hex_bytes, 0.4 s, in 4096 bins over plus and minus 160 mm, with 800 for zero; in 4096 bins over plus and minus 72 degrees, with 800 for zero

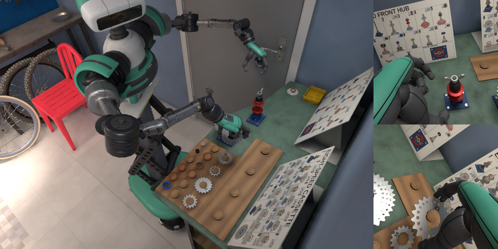R 102 815 661, 1 100 0, 100 -1 -8, 84, tips 15 -2 125, 23 97 125, 6 98 125, -10 42 58, -22 41 53. L 242 744 976, -19 90 -38, -89 1 46, 40, tips 15 -9 117, 15 -85 118, 6 -43 75, -9 -40 66, -21 -39 60. Base. Camera 995, -8 74 67, 99 10 0

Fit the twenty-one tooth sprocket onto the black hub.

C117B67758027F99974727F37F67F680080080080080080080080080080080080080080080080080080094D800800800800800800800800800800800800800800800800800800
